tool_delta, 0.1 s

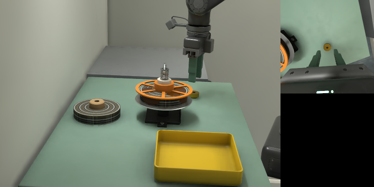R 169 373 1177, 0 100 0, 44 1 90, 41. Camera 441, 1 34 94, 100 -2 0

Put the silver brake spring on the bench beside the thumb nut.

R500496447500500500500
